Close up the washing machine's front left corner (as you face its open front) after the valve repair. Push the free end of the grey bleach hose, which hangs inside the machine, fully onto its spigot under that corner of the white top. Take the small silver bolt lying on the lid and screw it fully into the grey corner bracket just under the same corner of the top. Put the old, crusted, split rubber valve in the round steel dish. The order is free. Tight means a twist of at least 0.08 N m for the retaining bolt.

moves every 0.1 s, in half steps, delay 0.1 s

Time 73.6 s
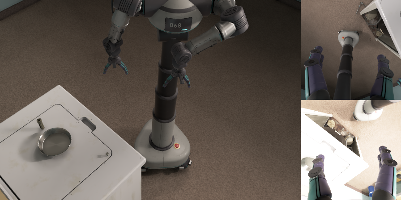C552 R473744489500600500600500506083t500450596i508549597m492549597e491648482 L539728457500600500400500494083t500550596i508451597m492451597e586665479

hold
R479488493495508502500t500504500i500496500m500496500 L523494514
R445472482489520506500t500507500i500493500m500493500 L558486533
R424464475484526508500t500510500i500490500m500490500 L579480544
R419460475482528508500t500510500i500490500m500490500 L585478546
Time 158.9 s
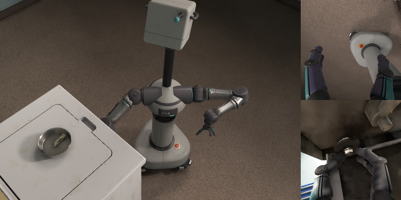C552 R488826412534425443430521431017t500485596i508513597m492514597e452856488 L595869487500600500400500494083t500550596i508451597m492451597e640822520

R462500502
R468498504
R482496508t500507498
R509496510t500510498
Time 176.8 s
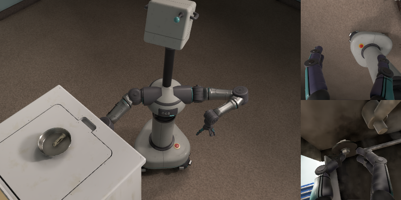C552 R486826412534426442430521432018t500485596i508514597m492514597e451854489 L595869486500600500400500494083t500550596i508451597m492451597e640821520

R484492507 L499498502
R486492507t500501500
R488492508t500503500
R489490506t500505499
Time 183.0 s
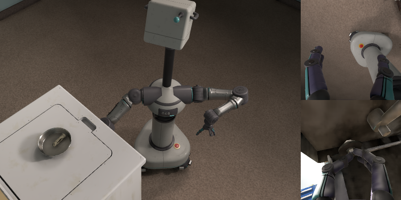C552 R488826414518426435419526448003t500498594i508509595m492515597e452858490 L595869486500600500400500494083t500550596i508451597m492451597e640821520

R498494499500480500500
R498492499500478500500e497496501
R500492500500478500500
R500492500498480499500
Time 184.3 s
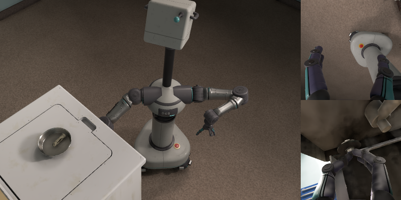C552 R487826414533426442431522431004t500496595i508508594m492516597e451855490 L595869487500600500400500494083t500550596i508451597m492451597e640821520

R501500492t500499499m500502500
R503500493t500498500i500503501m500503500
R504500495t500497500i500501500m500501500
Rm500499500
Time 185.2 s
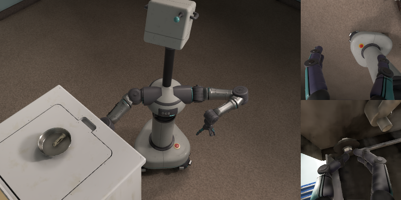C552 R487826412534426442430521432011t500490595i508510595m492515597e452855488 L595869487500600500400500494083t500550596i508451597m492451597e640821520

R497500501t500494501i500505502
hold
R497500501i500503501
R498500499t500498500
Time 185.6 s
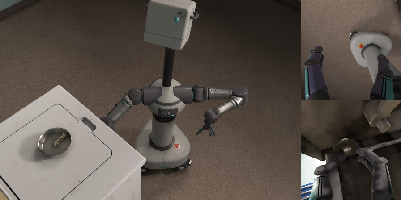C552 R487826412534426442430521432020t500484596i508515597m492516597e452855489 L595869487500600500400500494083t500550596i508451597m492451597e640821520

hold
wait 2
R496498500
R491498501
R487498499
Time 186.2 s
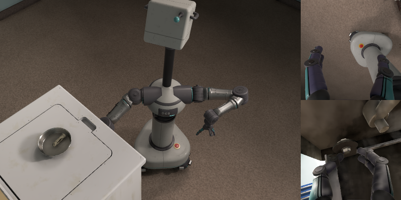C552 R486826412534426442430521432022t500483596i508516597m492516597e452855489 L595869487500600500400500494083t500550596i508451597m492451597e640821520

R484496498
R481496499
R480494501t500504500
R482492501t500507499
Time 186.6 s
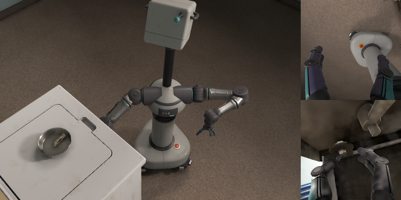C552 R484826412535426442430521432028t500476597i508516597m492516597e451854489 L596869487500600500400500494083t500550596i508451597m492451597e640821520

R486492498t500510499
Rt500512498
Rt500515498
Rt500517497
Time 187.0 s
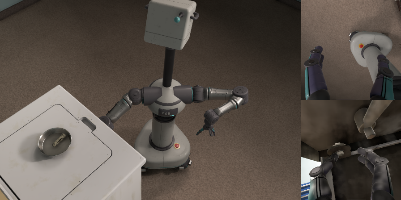C552 R483826412535426442430520432030t500475597i508516597m492516597e451854489 L595869487500600500400500494083t500550596i508451597m492451597e640821520

Rt500518496
Rt500520496
Rt500521495
R489492500t500522494
Rt500523494
Rt500524493
Rt500524492
Rt500525492
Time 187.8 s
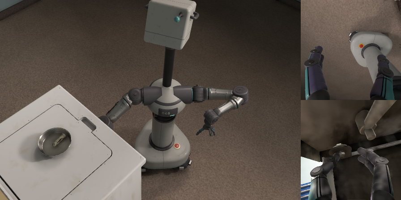C552 R483826413535426443430520432028t500477597i508516597m492516597e450854490 L595869487500600500400500494083t500550596i508451597m492451597e640821520

Rt500525491
Rt500526491
hold
R490494494t500526490
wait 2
R489494491
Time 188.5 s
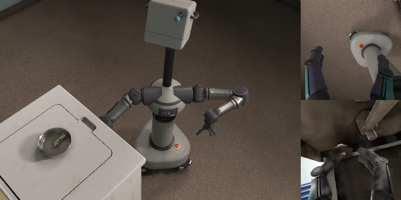C552 R482826413535426443430520431023t500482596i508516597m492516597e450854490 L595869487500600500400500494083t500550596i508451597m492451597e640821520

R490496487
R489496485
R489496485
hold
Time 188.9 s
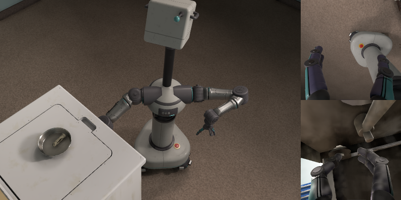C552 R481826413535426443431520431026t500479596i508516597m492516597e450854490 L595869487500600500400500494083t500550596i508451597m492451597e640821520

hold
R490496487503506497500
R488496488503510497500
R488496488503510499500
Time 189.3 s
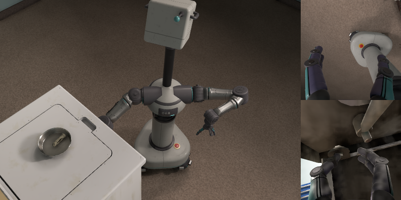C552 R481826412534426442429520432028t500477596i508516597m492516597e450854490 L596869487500600500400500494083t500550596i508451597m492451597e640821520

R488496488503510499500
R488496488
hold
Rt500529489
hold
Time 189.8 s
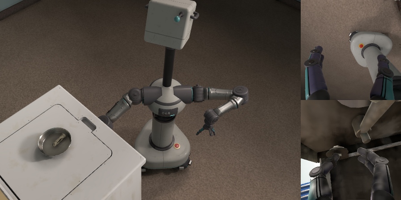C552 R481826412533426441427519434029t500475597i508516597m492516597e450854490 L596869487500600500400500494083t500550596i508451597m492451597e640821520

Rt500514497i500498500m500497500
R489496491t500510498i500496499m500495499
R490496494502504496500t500521493i500486495m500486494
Rt500535484i500478489m500477488
Rt500542474i500475484m500475484
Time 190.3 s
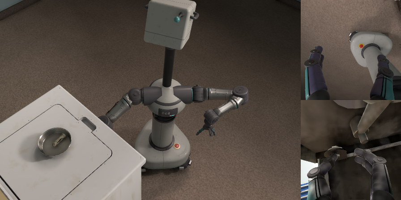C552 R480826412533426441427520435019t500474596i508504593m492503592e450854490 L595869487500600500400500494083t500550596i508451597m492451597e640821520

R491496496i500484490m500484490
Rt500538477i500495498m500495498
Rt500533481i500504505m500504505
Rt500529486i500508507m500508507
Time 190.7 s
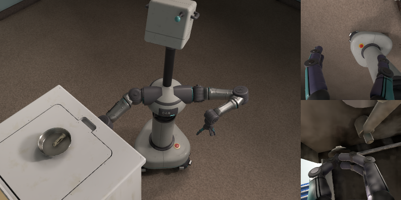C552 R481826413533426441427519434000t500478595i508490585m492490585e450854490 L596869487500600500400500494083t500550596i508451597m492451597e640821520

R486500492t500527488i500508506m500509506
R494500500503502497500t500522493i500512506m500513506
R501502507503498497500t500507499i500523507m500523507
R506506511501496498500t500494500i500529506m500529506
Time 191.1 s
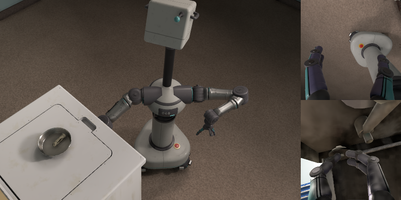C552 R481826414532426441427521434006t500487594i508504594m492504593e449854491 L595869486500600500400500494083t500550596i508451597m492451597e639821520

R514510514501494498500t500484502i500524503m500524503
R514512512m500515501
R513512505500498500500
R508508501t500498500e504512500
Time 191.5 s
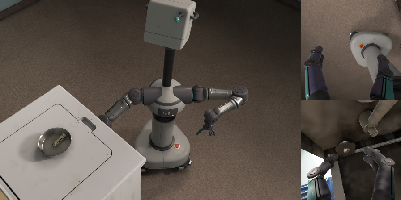C552 R484829416534426442430522432044t500472596i508527597m492527597e448855492 L595869487500600500400500494083t500550596i508451597m492451597e640822520

hold
hold
hold
hold
R502522516
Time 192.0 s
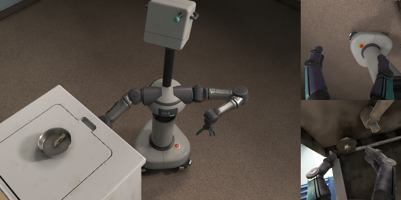C552 R484829416534426442430521432046t500471596i508528597m492528597e449856492 L595869487500600500400500494083t500550596i508451597m492451597e640822520

R504546532
R509552536
R516550539
R520550541
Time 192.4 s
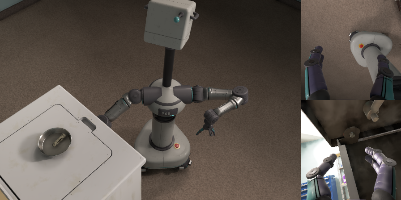C552 R487840424534426442430521432046t500471596i508528597m492528597e447860497 L595869487500600500400500494083t500550596i508451597m492451597e640821520

R520544536
R512526522
hold
hold
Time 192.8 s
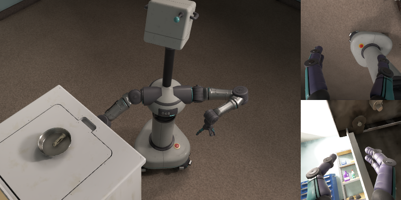C552 R489846429534426442430521432046t500471596i508528597m492528597e446862498 L595869487500600500400500494083t500550596i508451597m492451597e640821520

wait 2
R498502499501504503500
R496508498501510507500
R494514500504516512500
R492520499508524518500
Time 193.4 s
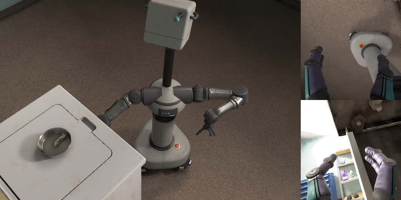C552 R489848428534428439425519436046t500471596i508528597m492528597e446862499 L595869487500600500400500494083t500550596i508451597m492451597e640821520

R489526500509530525500
R487534501509534532500
R486540503510536539500
R485544505513538547500
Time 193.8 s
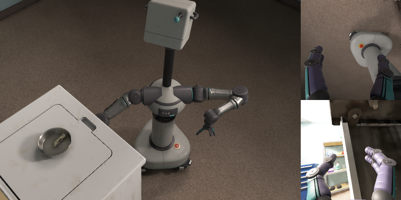C552 R486855428532439427410505457046t500471596i508528597m492528597e443861503 L595869487500600500400500494083t500550596i508451597m492451597e640821520

R484552508517538553500
R482558512519536560500
R482560518519532564500
R484562524519526569500
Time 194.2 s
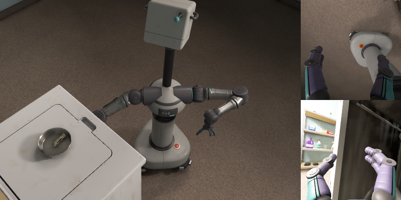C552 R482867430530464412407469482046t500471596i508528597m492528597e439857509 L595869487500600500400500494083t500550596i508451597m492451597e640821520

R485564531521520574500
R487566538521514574500
R487564542521508574500
R488558545522500572500
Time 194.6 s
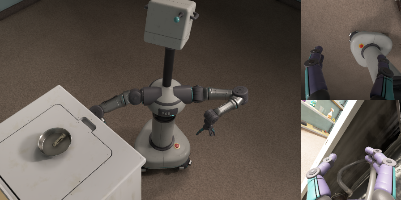C552 R479882438528495404434427484046t500471596i508528597m492528597e436853514 L595869487500600500400500494083t500550596i508451597m492451597e640821520

R491554548521494569500
R492550551519488564500
R494544552519486558500
R495536548516484550500
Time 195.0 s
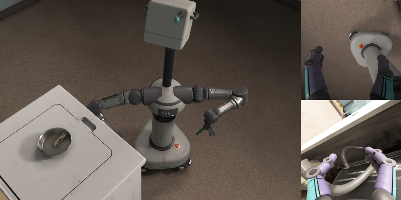C552 R477895449528525408479408468046t500471596i508528597m492528597e434848519 L595869487500600500400500494083t500550596i508451597m492451597e640821520

R497530544515482543500
R498526540513482536500
R499520534510484528500
R500514526506486522500
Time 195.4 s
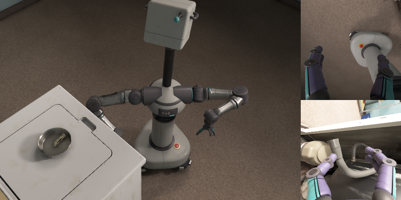C552 R476901459529544415512410457046t500471596i508528597m492528597e433845522 L595869487500600500400500494083t500550596i508451597m492451597e640821520

R501508520505490515500
R500504511503496508500
hold
hold
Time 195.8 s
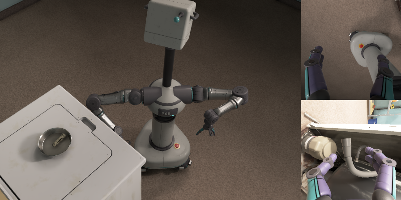C552 R477903462529550418523414455046t500471596i508528597m492528597e433844523 L595869487500600500400500494083t500550596i508451597m492451597e640821520

R500502496
R496516479
R493530460500498500500
R496536451
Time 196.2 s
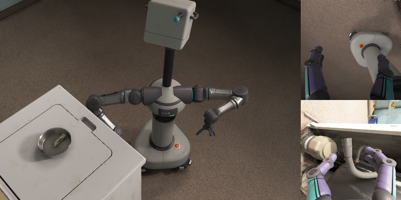C552 R476906459530550419523413456046t500471596i508528597m492528597e434847520 L595869487500600500400500494083t500550596i508451597m492451597e640821520

R502536449
R506530455
R508524464
R508520471
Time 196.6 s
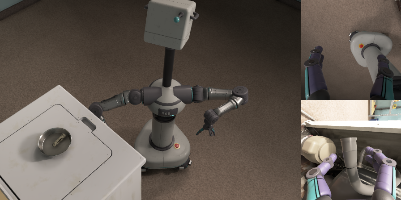C552 R476913448530550419523413456046t500471596i508528597m492528597e437854513 L595869487500600500400500494083t500550596i508451597m492451597e640821520

R507514477
R505506487
hold
R500500500
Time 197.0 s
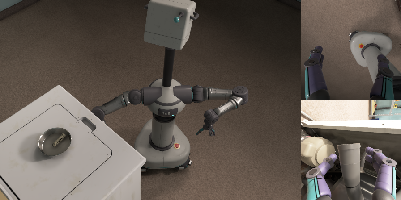C552 R478916444530550419523413456046t500471596i508528597m492528597e438857510 L595869487500600500400500494083t500550596i508451597m492451597e640821520

hold
Rt500507500i500494500m500493500
Rt500520500i500481500m500480500
Rt500530494i500475494m500475494
Rt500533484i500474490m500474490
